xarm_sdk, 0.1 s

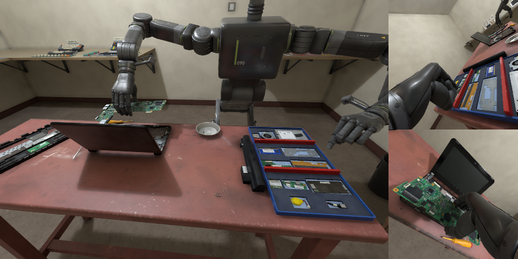R 372 -488 94, 0 0 -100, 100 4 -1, 51, tips 15 16 124, 21 83 125, 4 80 125, -12 85 122, -28 79 109. L 535 188 77, 32 -53 -79, -41 67 -62, 0, tips 22 -44 80, 18 -45 124, 6 -43 75, -10 -41 67, -22 -38 60. Base. Camera 977 -155 399, -83 -11 -54, -12 99 -2
right.set_servo_cartesian([372.0, -488.1, 94.0, -179.7, 0.2, 92.6])
right.set_gripper_position(448)
right.move_thumb(15.3, 15.6, 123.7)
right.move_index(21.1, 82.6, 125.1)
right.move_middle(4.0, 80.0, 125.1)
right.move_ring(-12.3, 84.7, 121.6)
right.move_little(-27.8, 79.0, 109.2)
left.set_servo_cartesian([535.2, 188.4, 76.6, -141.8, 0.0, -148.5])
left.set_gripper_position(0)
left.move_thumb(21.5, -43.8, 80.3)
left.move_index(17.7, -45.4, 123.6)
left.move_middle(5.7, -43.5, 74.6)
left.move_ring(-10.2, -40.5, 66.6)
left.move_little(-22.0, -38.5, 59.9)
base.move(0.0, 0.0, 0.0)

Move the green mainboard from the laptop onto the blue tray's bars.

right.set_servo_cartesian([371.8, -487.8, 96.5, -179.6, 0.2, 92.6])
right.set_gripper_position(319)
right.move_thumb(15.4, 29.3, 122.3)
right.move_index(20.3, 71.0, 124.5)
right.move_middle(4.0, 78.0, 124.9)
right.move_ring(-12.2, 80.7, 121.5)
right.move_little(-27.8, 78.8, 109.2)
left.set_servo_cartesian([535.2, 188.4, 76.7, -141.8, -0.1, -148.5])
left.move_thumb(21.6, -44.3, 80.1)
left.move_index(17.4, -47.4, 124.0)
left.move_ring(-10.2, -40.3, 66.7)
left.move_little(-22.6, -38.3, 60.2)
